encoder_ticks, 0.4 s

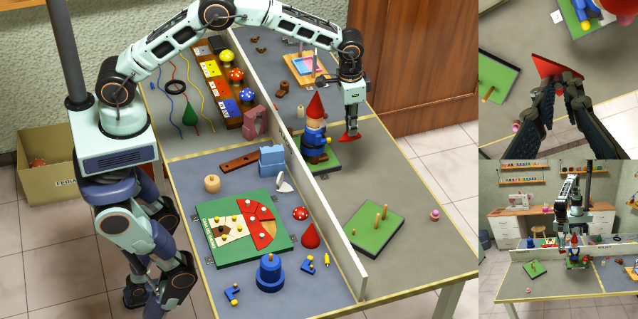R joints 18 46 -3 67 3 61 -11, 641 -216 210, 11 -3 -99, 18 98 -1, 13. Torso joints 391. Base. Camera -72 -1471 1441, 21 69 -69, 95 -30 -2
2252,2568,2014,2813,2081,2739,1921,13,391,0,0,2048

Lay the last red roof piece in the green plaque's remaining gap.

2391,2490,2068,2953,2080,2693,1640,0,391,0,0,2048
